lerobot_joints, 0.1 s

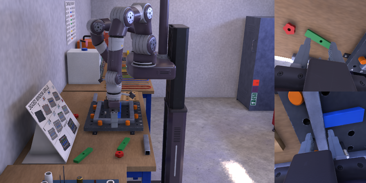R joints -25 60 24 128 0 -32 -155, 228 -109 64, 0 0 -100, 0 100 0, 35. L joints 56 13 70 90 1 7 -51, 211 409 126, 0 0 -100, 9 -100 0, 43. Torso joints 871. Base. Camera 161 1751 692, -4 -96 -29, -100 4 2
{"right_j1.pos": -25.5, "right_j2.pos": 60.3, "right_j3.pos": 23.6, "right_j4.pos": 128.4, "right_j5.pos": 0.2, "right_j6.pos": -32.4, "right_j7.pos": -154.8, "right_grip.pos": 37, "left_j1.pos": 55.7, "left_j2.pos": 13.1, "left_j3.pos": 69.6, "left_j4.pos": 90.5, "left_j5.pos": 0.6, "left_j6.pos": 6.8, "left_j7.pos": -51.3, "left_grip.pos": 45, "t1.pos": 870.6, "forward.pos": 0.0, "left.pos": 0.0, "turn_left.pos": 0.0}

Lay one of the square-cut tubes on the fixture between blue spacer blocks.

{"right_j1.pos": -21.0, "right_j2.pos": 51.8, "right_j3.pos": 22.6, "right_j4.pos": 135.5, "right_j5.pos": 0.2, "right_j6.pos": -30.0, "right_j7.pos": -153.6, "right_grip.pos": 37, "left_j1.pos": 60.2, "left_j2.pos": 9.6, "left_j3.pos": 72.1, "left_j4.pos": 94.3, "left_j5.pos": 1.3, "left_j6.pos": 4.1, "left_j7.pos": -41.8, "left_grip.pos": 45, "t1.pos": 870.0, "forward.pos": -0.1, "left.pos": 0.0, "turn_left.pos": 0.0}
